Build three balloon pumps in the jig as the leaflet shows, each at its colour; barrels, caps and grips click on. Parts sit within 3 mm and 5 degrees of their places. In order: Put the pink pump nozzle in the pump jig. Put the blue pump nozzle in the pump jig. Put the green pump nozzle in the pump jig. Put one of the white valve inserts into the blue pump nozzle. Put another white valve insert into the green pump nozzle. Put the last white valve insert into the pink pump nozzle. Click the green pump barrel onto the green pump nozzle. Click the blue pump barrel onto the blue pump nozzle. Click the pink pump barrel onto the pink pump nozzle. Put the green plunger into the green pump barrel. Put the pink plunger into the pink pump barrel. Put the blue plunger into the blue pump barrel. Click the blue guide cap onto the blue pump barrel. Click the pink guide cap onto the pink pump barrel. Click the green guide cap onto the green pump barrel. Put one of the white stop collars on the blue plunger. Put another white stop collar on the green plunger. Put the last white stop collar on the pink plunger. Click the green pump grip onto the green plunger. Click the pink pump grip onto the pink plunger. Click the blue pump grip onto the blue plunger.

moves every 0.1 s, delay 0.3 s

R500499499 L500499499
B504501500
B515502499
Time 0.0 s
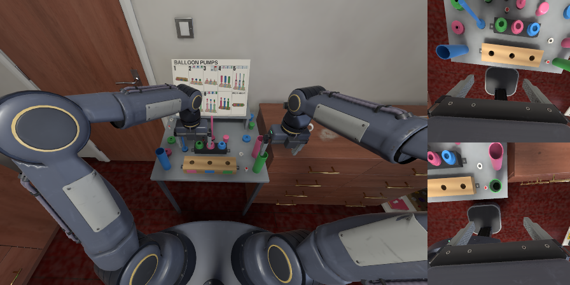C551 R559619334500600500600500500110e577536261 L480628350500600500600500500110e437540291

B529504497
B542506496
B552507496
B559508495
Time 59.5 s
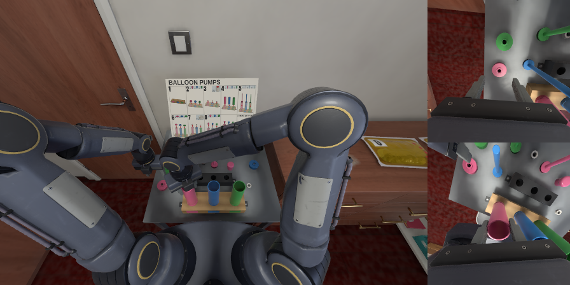C551 R475642309501600500587499550045e541543297 L434660334500600500600500500061e422541285

R501506498
R501501498
R501495498
R501489498
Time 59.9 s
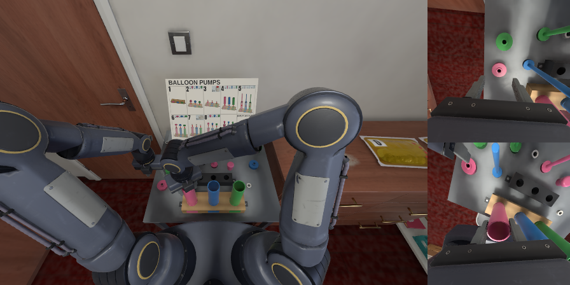C551 R475643309500600501587499549045e540543298 L434660334500600500600500500061e422541285

R501486499
R501488499
hold
hold
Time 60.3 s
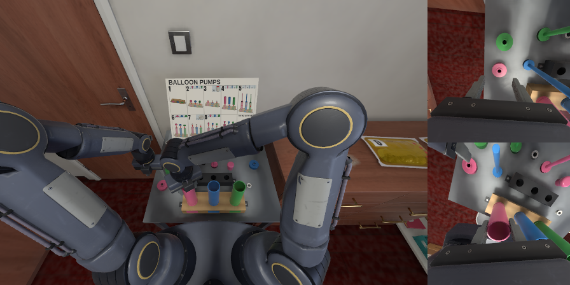C551 R475641309500600500587500550044e541542296 L434660334500600500600500500061e422541285

R501499499
hold
hold
hold
R501504499
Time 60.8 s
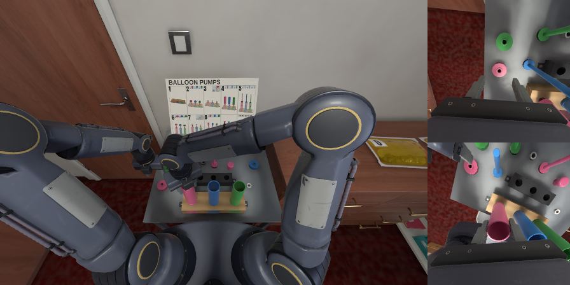C551 R475638309500600500587500550044e542542296 L434660334500600500600500500061e422541285

R501509499
R501511499
R501509499
R501505499
hold
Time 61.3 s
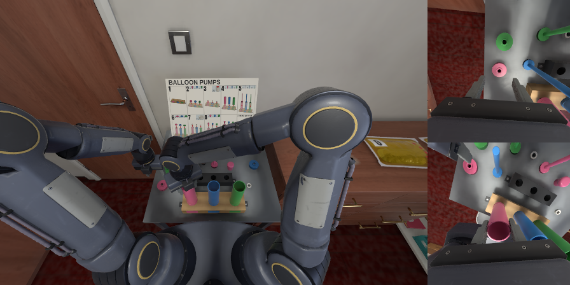C551 R475641309500600500587500550044e542542296 L434660334500600500600500500061e422541285

hold
hold
R501499498500500500517 L501499499500500500475
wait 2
R500500499
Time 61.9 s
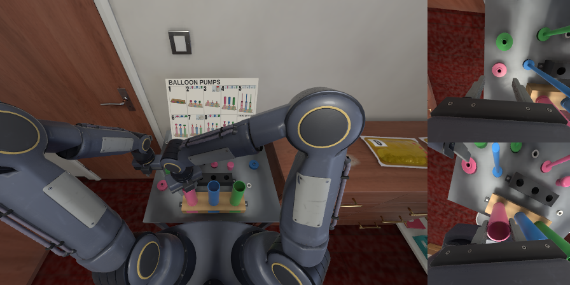C551 R475643309500600500587500550044e541543297 L434660334500600500600500500061e422541285

hold
hold
R501499499
hold
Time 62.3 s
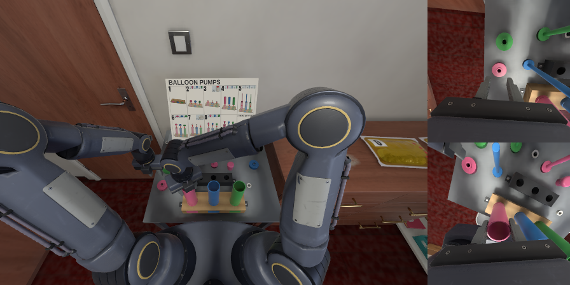C551 R475643309500600501587499550051e540543297 L434660334500600500600500500036e422541285

R501496499 L501499497
R501490499 L501499492
R500479502 L500499483
R500468507 L500499473
R498465518 L501500466
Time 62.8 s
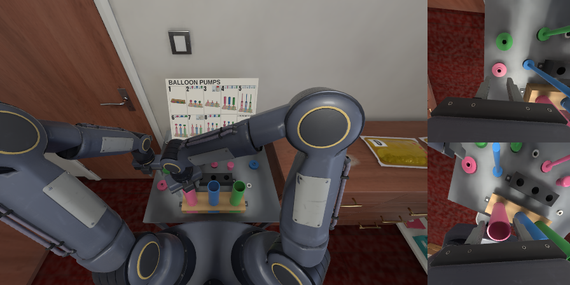C551 R475643309500600500587500550061e541542297 L434660333500600500600500500036e422541284

R495472533e502506510 L502500463
R493485545e494512520 L501500468
R492499550 L500499478
R492507551 L501499488
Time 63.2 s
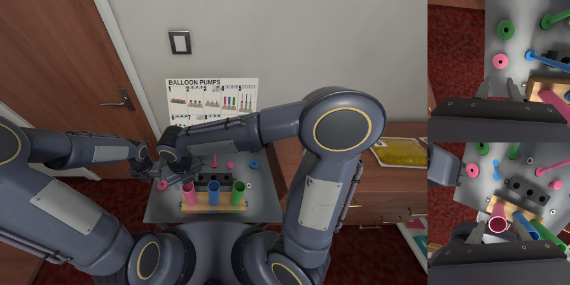C551 R475631313500600500587500550061e544541295 L434660324500600500600500500036e421539278

R492510550 L501499495
R492509550
R492510551
R493509547
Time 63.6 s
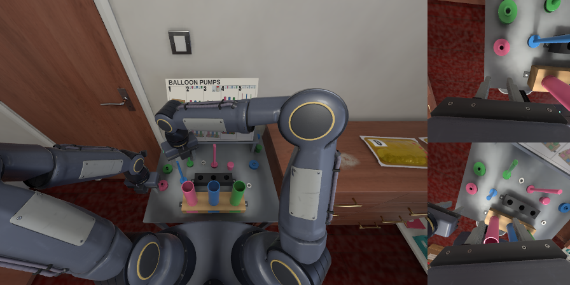C551 R471629333500600500587500550061e540547304 L434660314500600500600500500036e421537270

R494508540
R496507529
R498506516
R499504507
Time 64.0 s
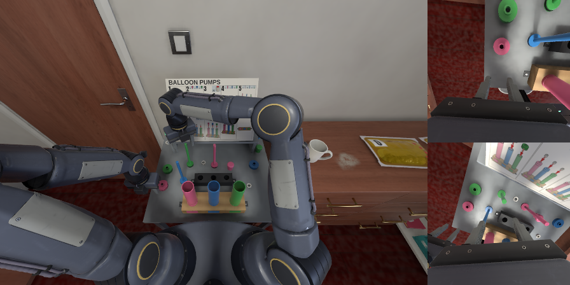C551 R468633356501600499587500550061e531559315 L434660314500600500600500500036e421537270

R500502502
hold
hold
hold
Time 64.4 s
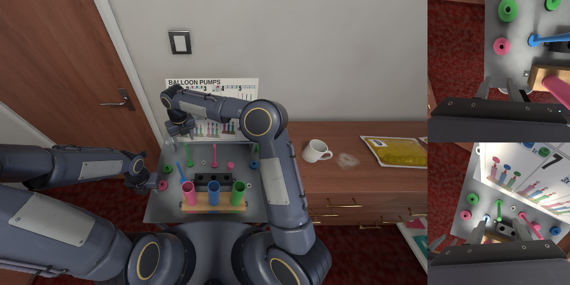C551 R466636363500600500587500550061e529562318 L434660314500600500600500500036e421537270

hold
hold
hold
R502499499
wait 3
R502505499
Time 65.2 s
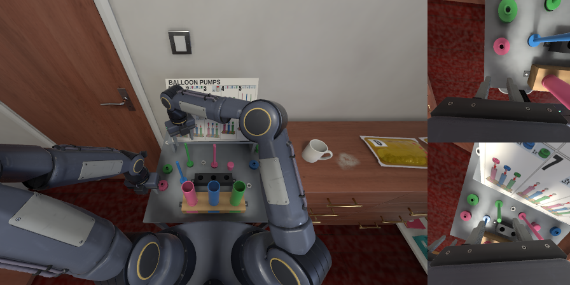C551 R467636363500600500587500550061e529562318 L434660314500600500600500500036e421537270

R502512499500500501500
R502522499
R502527499
R501524499e500510508
R501515499
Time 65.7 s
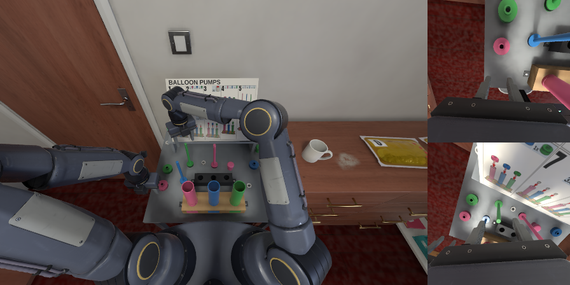C551 R467639363500600500587500550061e529563319 L434660314500600500600500500036e421537270

R501507499
hold
hold
hold
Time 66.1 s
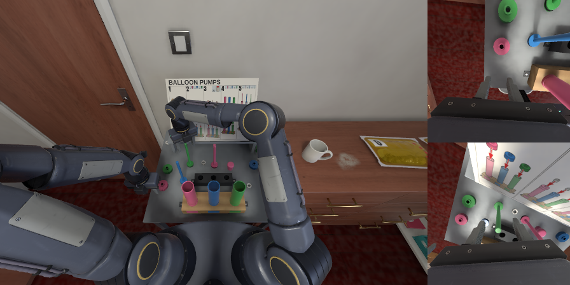C551 R467648363500600500587500550061e529566321 L434660314500600500600500500036e421537270

R501499499500500500460
R501499499500500500460
R501499499500500500460
R501499499500500500460
R501499499500500500460
R501499499500500500471
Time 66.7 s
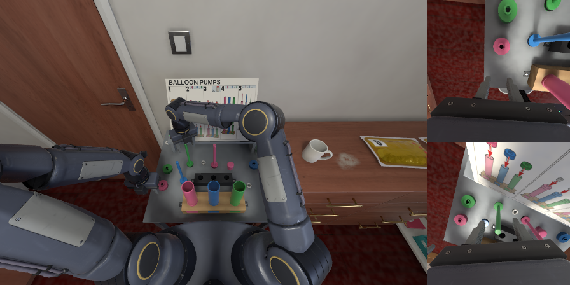C551 R467649363500600500587500550057e529566321 L434660314500600500600500500036e421537270

hold
hold
R501496498
R503491497
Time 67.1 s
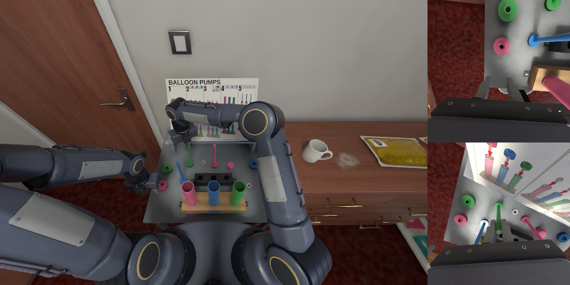C551 R467649363500600500587500550011e529566321 L434660314500600500600500500036e421537270

R508484492
R517478484
R524471477 L501495499
R529467473 L502488499
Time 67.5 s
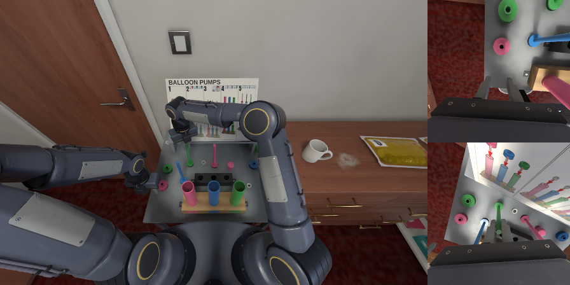C551 R468646362500600500587500550011e530565320 L434660314500600500600500500036e421537270

R531465470 L504476501
R533464469 L507463504
R532464470 L514457509
R532463469 L524457516
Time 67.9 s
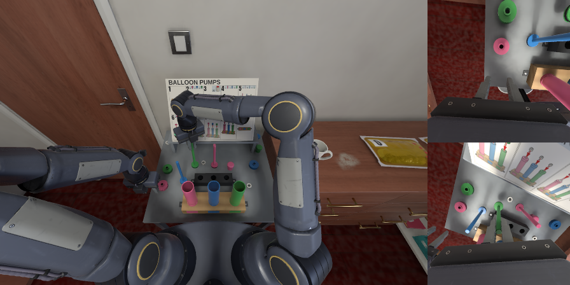C551 R478634353500600500587500550011e539555313 L434656314500600500600500500036e421537267

R533464470 L534465523
R532465470 L541477529
R532464470 L546487532
R533463469 L548494533
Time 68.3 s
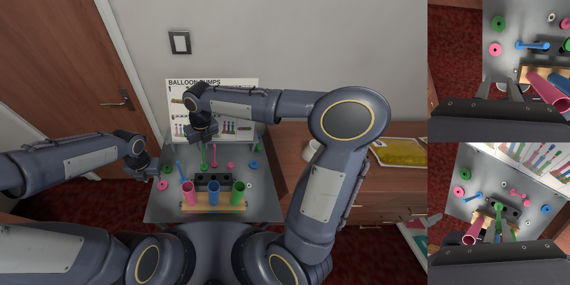C551 R491619340499600500587500550011e553544300 L441639319500600500600500500036e420536258

R532464470 L547499531
R531464470 L546500532
R531464469 L546500533
R531464469 L546499533
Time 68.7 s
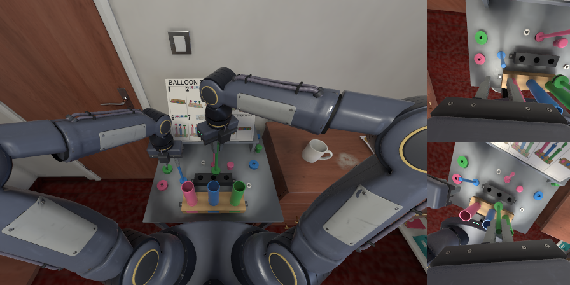C551 R504605328499600500587500550011e565538283 L460634333500600499600500500036e425536272

R530473471 L548499533
R527490474 L547500533
R520506480 L544500532
R509513490 L538500528
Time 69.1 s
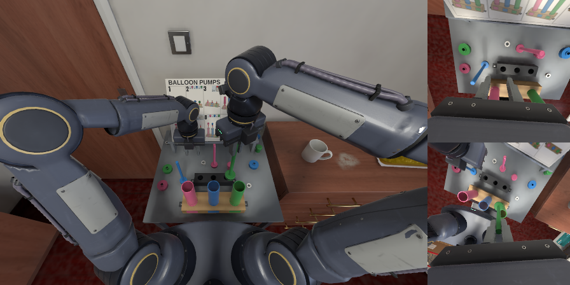C551 R518589314499600500587500550011e576536261 L482634348500600499600500500036e439541294

R502511497 L528501520
R499505499 L516503511
L507503504
hold
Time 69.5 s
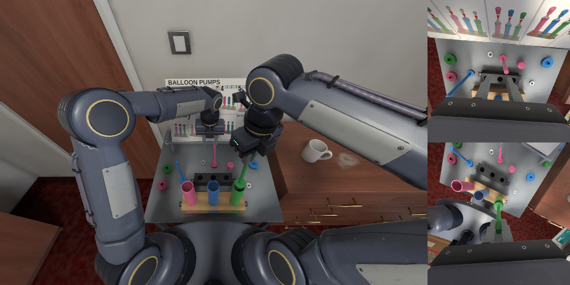C551 R523593309500600500587500550011e578536254 L498635360500600499600500500036e451547305

L500500500
hold
hold
hold
hold
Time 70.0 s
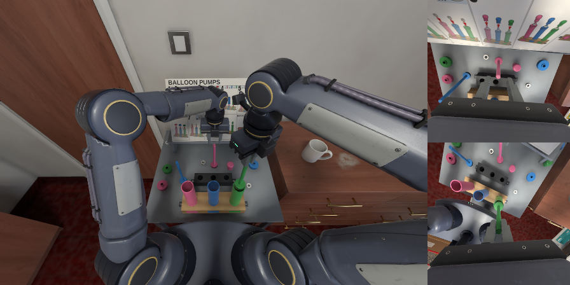C551 R523593309500600500587500550011e578536254 L500636361500600500600500500036e452548306

hold
R499500499 L498499498
R498500499
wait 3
R500504499 L500506499
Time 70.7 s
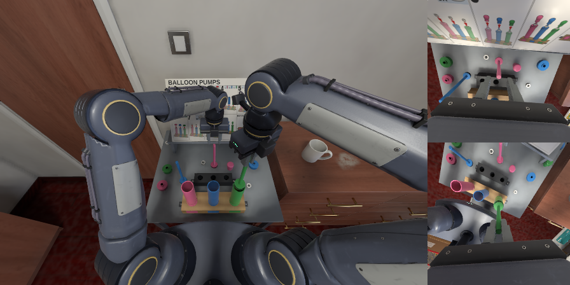C551 R522594309500600500587500550011e578536254 L500636361500600500600500500036e452548306

R500509498 L499513499
R500513498 L499522499
R500517498 L499527499
R500527499 L499525499
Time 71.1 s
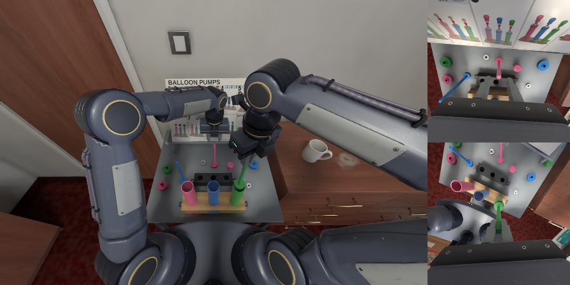C551 R522595309500600500587500550011e578536254 L500637361500600500600500500036e452549307

R499537499 L499517499
R499543499 L500507500
R500544499
R500541499 L500499499
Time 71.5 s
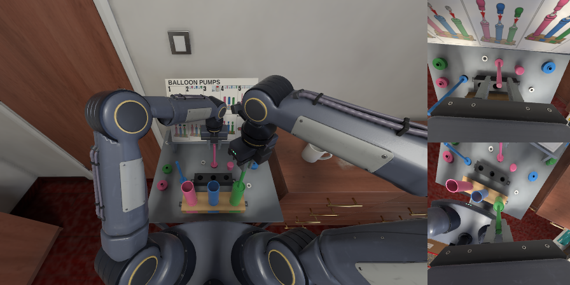C551 R523604309500600500587500550011e578536255 L500648361500600500600500500036e454551310

R499535498
R499525499
R500515499
R500507499
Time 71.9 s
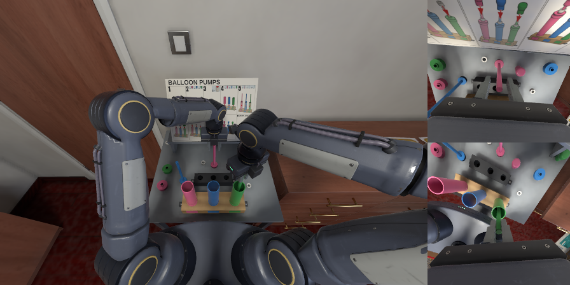C551 R523621309500600500587500550011e577536259 L500649361500600500600500500036e454551310

hold
hold
R500501499500500499540 L500500499500499500464
R500501499500500500540
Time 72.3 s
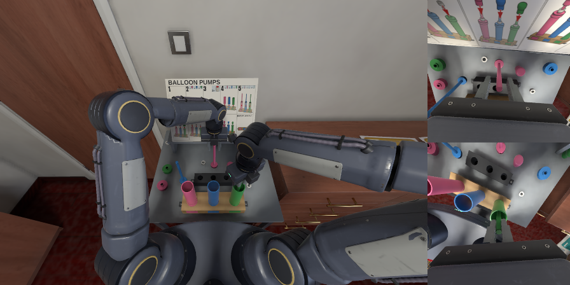C551 R523628309500600500587500550011e576536262 L500649361500600500600500500036e454551310

R500501499500500500540
R500500499500500500540
R499499499500500500540
R499499498500500500532 L499499499
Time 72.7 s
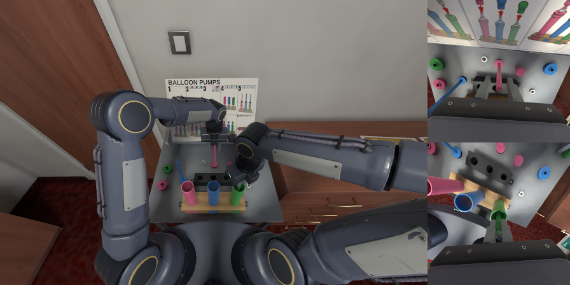C551 R523629309500600500587500550022e576536263 L500649361500600500600500501035e454552310

hold
R500499499
hold
hold
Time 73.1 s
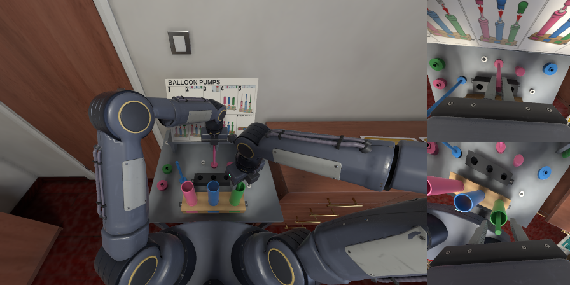C551 R522629308500600499587500550051e576536263 L500649361500600500600500501011e454551310

hold
hold
R499496499 L500495499
R499489499 L500489499
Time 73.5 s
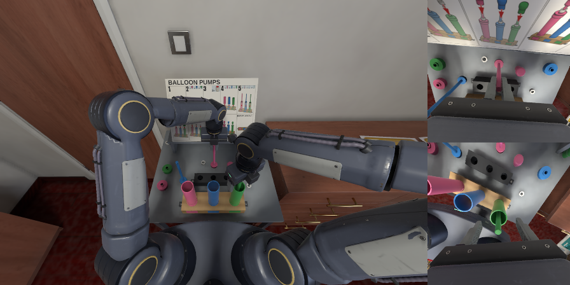C551 R523629309500600499587500550076e576536262 L500649361500600500600500501011e454551310

R501477502 L499478497
R504464506501501500500 L497465494
R510465516500504500500 L494456488
R519477530500506499500 L491453481
R525497540500508499500 L487456474
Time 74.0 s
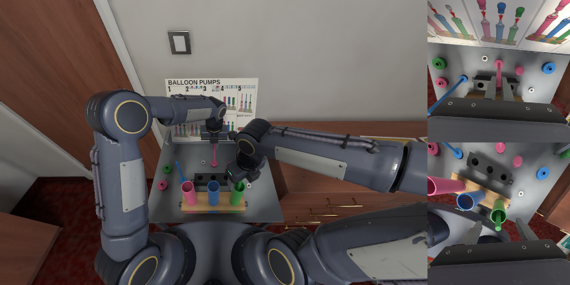C551 R523622309500600500587500550076e577536258 L500643360500600500600500501011e452548306

R527514544500508500500 L484458467
R526525542500508500500 L483461463
R525528541501508500500 L483463461
R525530541501508499500 L482464461
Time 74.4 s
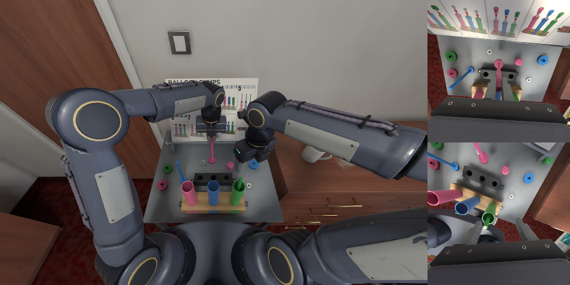C551 R531615323500600500591500541076e576536264 L495624352500600500600500501011e444540294

R525532541501508500500 L481464460
R523535538501508500500 L482464461
R521538534501507500500 L483465461
R519544531501506500500e503518539 L482464461
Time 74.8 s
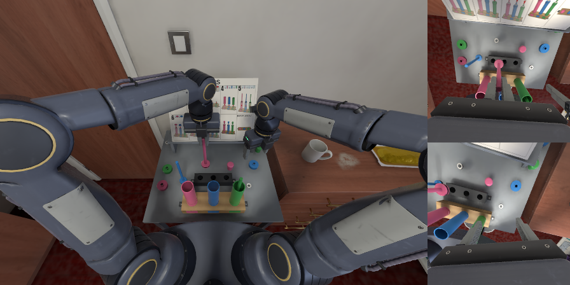C551 R541625338500600499595500532076e575538274 L489610339500600500600500500011e437536282

R515547526501505500500e504521538 L482465461
R512551520501504500500 L483475463
R509553515501503499500 L485492467
R506555509501502500500 L489506476
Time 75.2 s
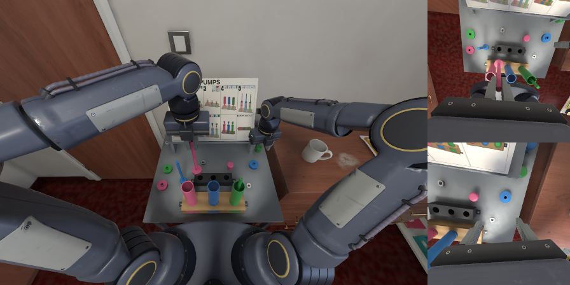C551 R551644355500600500598500522076e576546294 L481594321500600500600500500011e424535263

R502552504501501500500 L494513488
R501543501 L498512496
R500530500
R499516499 L500501498
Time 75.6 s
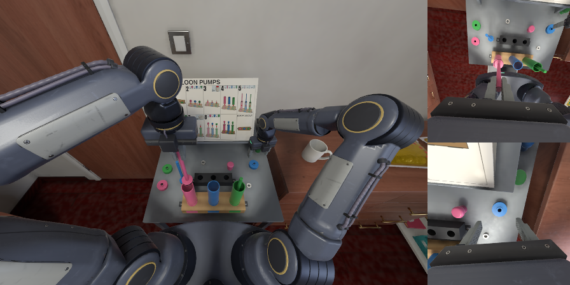C551 R555663360500600500598500518076e576553305 L475590310500600500600500500011e419536255

hold
hold
hold
hold
